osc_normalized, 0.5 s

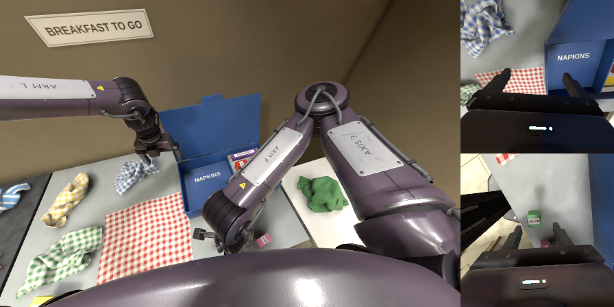R 200 -28 96, 0 0 -100, 99 -13 0, 65. L 509 193 183, 0 0 -100, 0 -100 0, 110. Base. Head -8 52. Camera 131 -10 669, 61 -9 -79, -14 -99 0

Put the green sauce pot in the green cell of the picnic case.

[-0.067, 0.020, -0.045, 0.001, 0.003, -0.006, -0.17, 0.000, 0.000, 0.000, 0.000, 0.000, 0.000, -1.00, 0.000, 0.000, 0.000, 0.000, 0.000]
